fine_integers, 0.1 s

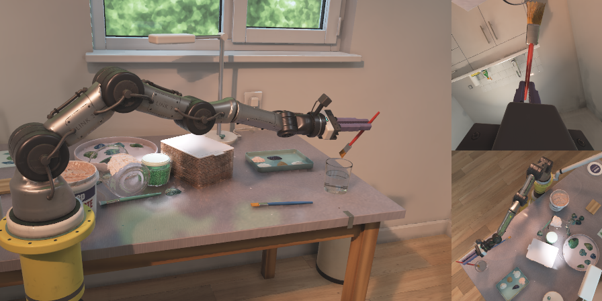R 706 -455 229, 67 -74 -3, 67 59 45, 8. Camera -459 -617 541, 83 43 -34, 47 -88 4
70580,-45465,22934,9750,12781,-2916,799

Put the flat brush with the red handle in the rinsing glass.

70556,-45370,22332,9757,12797,-2928,20
